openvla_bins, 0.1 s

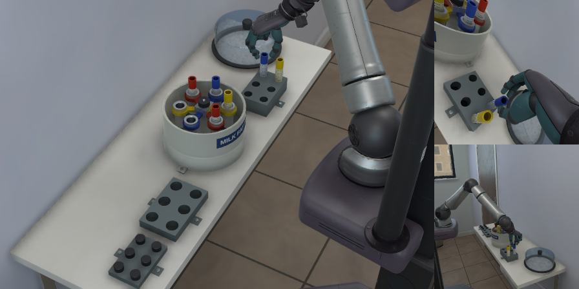R 134 -258 2017, 0 71 70, -100 -3 3, 26, tips 15 26 124, 24 67 125, 6 68 125, -10 40 66, -22 39 60. Base. Camera 1365, 0 -71 -71

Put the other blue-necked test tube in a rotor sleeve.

129 129 129 128 128 128 49 128 128 128 128 127 128 128 128 128 128 128 128 128 128 128 128 128 128
